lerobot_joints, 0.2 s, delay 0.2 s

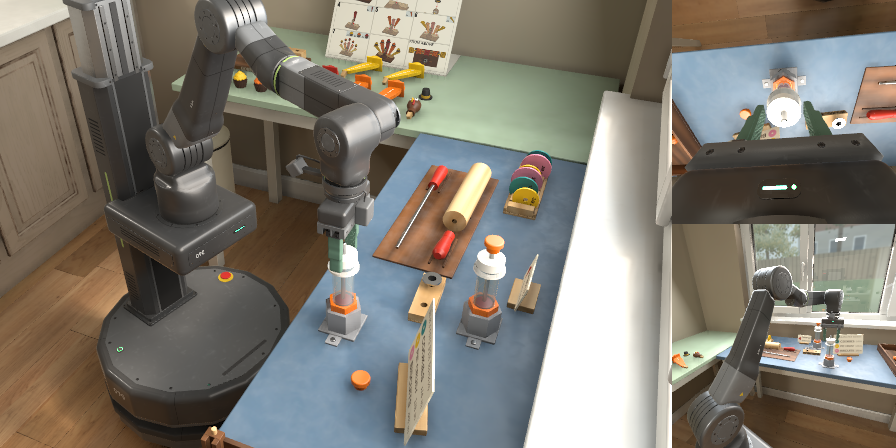R joints 7 42 51 0 87 157, 658 -139 164, 0 0 -100, -28 96 0, 55. Torso joints 284. Camera 1196 -822 852, -51 63 -58, 78 63 0
{"j1.pos": 6.9, "j2.pos": 42.2, "j3.pos": 50.6, "j4.pos": -0.2, "j5.pos": 87.1, "j6.pos": 156.8, "grip.pos": 50, "t1.pos": 284.2}

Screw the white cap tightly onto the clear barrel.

{"j1.pos": 6.9, "j2.pos": 42.1, "j3.pos": 50.6, "j4.pos": -0.2, "j5.pos": 87.0, "j6.pos": 116.2, "grip.pos": 50, "t1.pos": 284.2}
